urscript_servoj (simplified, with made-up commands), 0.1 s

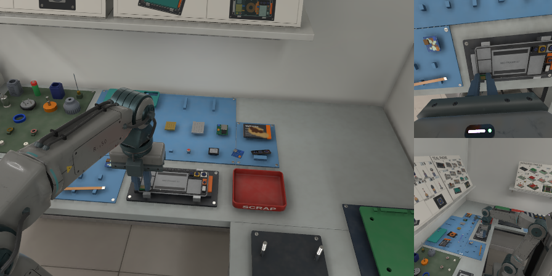R joints 26 -18 -4 119 -1 80 -21, 287 -142 30, 0 0 -100, -17 -99 0, 13. Torso joints 159. Base. Camera -253 -221 666, 73 -9 -67, -10 -99 3
servoj([0.4599, -0.3191, -0.0742, 2.0683, -0.0217, 1.3925, -0.3596])
rq_move(224)
set_torso([0.159])
set_base([0.000, 0.000, 0.0000])

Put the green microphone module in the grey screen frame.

servoj([0.4597, -0.3217, -0.0736, 2.0758, -0.0228, 1.3875, -0.3583])
rq_move(231)
set_base([0.000, 0.000, 0.0001])
